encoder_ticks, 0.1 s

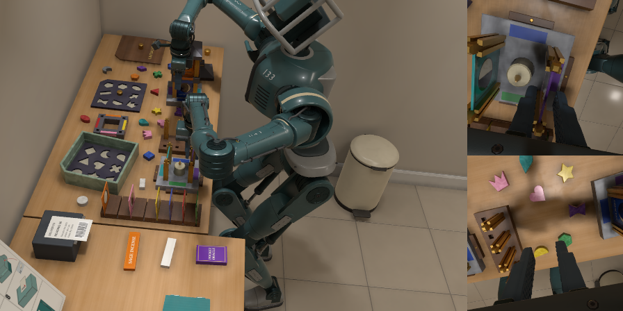R joints 111 52 -104 124 -78 85 80, 365 -188 194, 0 0 -100, -17 -99 0, 26. L joints 94 34 -102 125 87 -81 -10, 335 91 109, 0 0 -100, -98 18 0, 21. Torso joints 339. Base. Camera 509 1291 1223, -19 -72 -67, -98 15 12
3306,2641,868,3459,1159,3020,2956,26,3114,2436,892,3466,3038,1130,1935,21,339,0,0,2048

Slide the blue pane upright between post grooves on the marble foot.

3306,2641,868,3459,1159,3020,2957,26,3149,2471,925,3472,3092,1099,1899,21,339,0,0,2048
